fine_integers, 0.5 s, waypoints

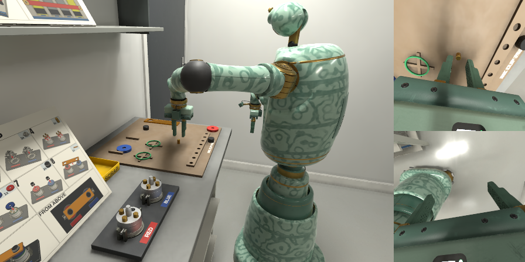R 286 -295 767, 0 0 -100, 28 -96 0, 110. L 438 299 908, -1 0 -100, -97 -25 1, 28. Base. Camera -87 1119 1331, 43 -81 -39, -88 -48 3
28596,-29491,76743,31065,4374,0,11000,43787,29874,90825,24819,-19125,-61,2775,0,0,0

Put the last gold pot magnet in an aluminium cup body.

28591,-29485,76738,31066,4373,-2,11000,44096,29753,88591,24811,-19124,-57,2775,1,0,1
